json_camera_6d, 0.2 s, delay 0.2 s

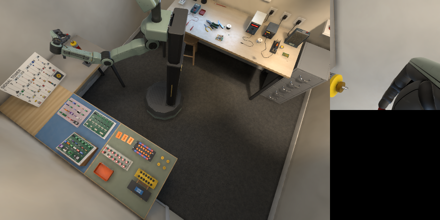R -826 -624 1183, 29 -65 70, -92 -38 3, 0, tips 21 41 149, 22 68 150, 8 53 81, -14 50 72. Base. Camera 2076, 0 -34 -94
{"arm": {"position": [-0.826, -0.624, 1.183], "rotation": [-0.249, 0.655, 0.714, -0.923, -0.384, 0.031], "gripper": 0.000, "thumb": [0.021, 0.041, 0.149], "index": [0.022, 0.068, 0.150], "middle": [0.008, 0.053, 0.081], "ring": [-0.014, 0.050, 0.072]}, "base": [0.000, 0.000, 0.000]}

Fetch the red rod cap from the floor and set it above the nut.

{"arm": {"position": [-0.825, -0.625, 1.183], "rotation": [-0.249, 0.654, 0.714, -0.923, -0.384, 0.030], "gripper": 0.000, "thumb": [0.022, 0.047, 0.147], "index": [0.023, 0.063, 0.149], "middle": [0.008, 0.053, 0.080], "ring": [-0.014, 0.050, 0.071]}, "base": [0.037, 0.001, 0.043]}
